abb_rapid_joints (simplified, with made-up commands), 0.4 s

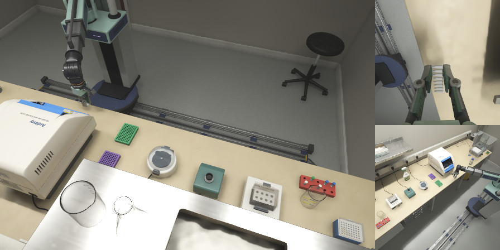R joints -30 87 104 104 -1 -86 128, 636 329 59, 2 0 -100, 99 -14 2, 20. Torso joints 627. Base. Camera 1385 1164 1101, -59 -19 -79, -31 95 1
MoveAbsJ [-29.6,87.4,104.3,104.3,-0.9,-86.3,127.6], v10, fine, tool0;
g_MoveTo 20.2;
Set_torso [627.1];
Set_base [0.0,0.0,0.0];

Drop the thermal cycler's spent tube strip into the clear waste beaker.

MoveAbsJ [-29.4,89.2,111.0,111.1,-0.9,-88.2,127.4], v80, fine, tool0;
g_MoveTo 17.1;
